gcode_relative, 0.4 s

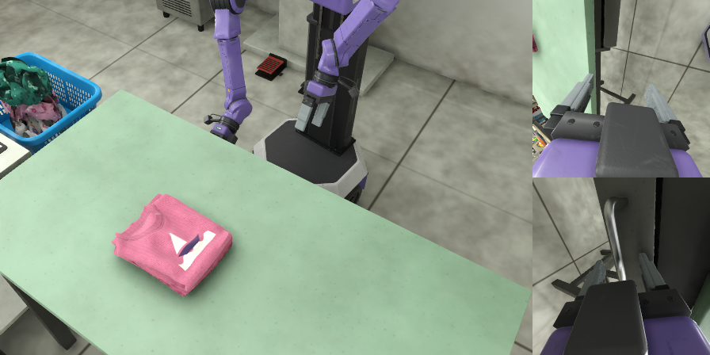R 579 0 651, 86 15 -49, 48 7 87, 62. L 407 260 860, 50 3 -87, -87 -5 -50, 94. Base. Camera 1268 846 1835, -49 -43 -76, -65 76 0

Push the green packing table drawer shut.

T1 G91 G1 X-13.8 Y-1.8 Z4.5 A0.0 B-0.3 C-0.1 S65.2
